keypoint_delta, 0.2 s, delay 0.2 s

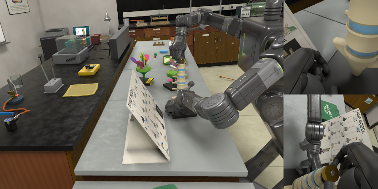R 183 349 1170, 0 100 1, -42 1 -91, 16, tips 17 25 107, 17 67 108, 7 44 70, -10 40 63, -21 39 56. L 155 619 1125, 29 87 41, 82 0 -57, 15, tips 17 -26 107, 17 -68 108, 6 -43 74, -10 -40 66, -22 -39 59. Base. Camera 638, -3 40 91, 100 7 0

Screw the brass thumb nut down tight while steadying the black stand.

R500500501504500476496499523t501512496i502488495m500500496r500500496l500501497 L501503500503501497496501502t498500500i499501500m500500500r500500500l500500501 B500500500
